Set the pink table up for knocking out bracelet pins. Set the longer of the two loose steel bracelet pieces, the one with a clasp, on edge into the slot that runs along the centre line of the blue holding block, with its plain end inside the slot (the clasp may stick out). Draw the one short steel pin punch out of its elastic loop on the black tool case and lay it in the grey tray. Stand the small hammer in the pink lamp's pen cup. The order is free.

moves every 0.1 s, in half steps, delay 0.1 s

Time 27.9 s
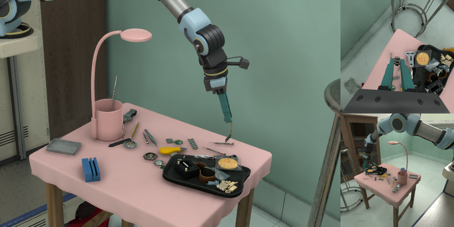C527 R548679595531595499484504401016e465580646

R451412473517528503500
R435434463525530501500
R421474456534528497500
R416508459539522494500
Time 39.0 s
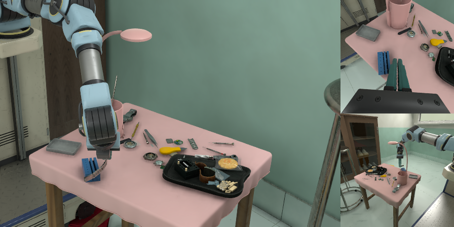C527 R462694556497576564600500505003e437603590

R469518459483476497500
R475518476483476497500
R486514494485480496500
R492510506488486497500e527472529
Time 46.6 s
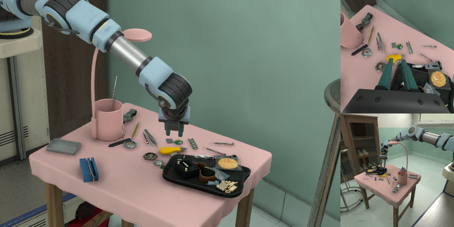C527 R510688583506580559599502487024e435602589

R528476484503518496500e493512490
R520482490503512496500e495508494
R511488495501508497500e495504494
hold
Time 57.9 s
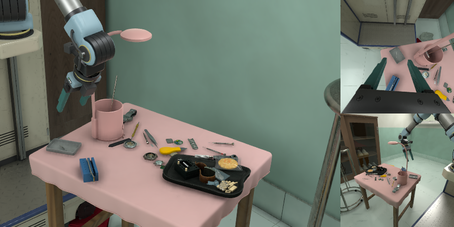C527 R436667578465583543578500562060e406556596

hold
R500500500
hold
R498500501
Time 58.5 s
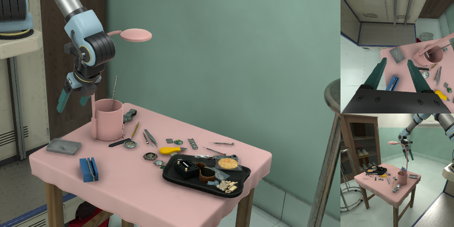C527 R436667578465583543578500563060e406556596

hold
hold
hold
hold
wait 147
done
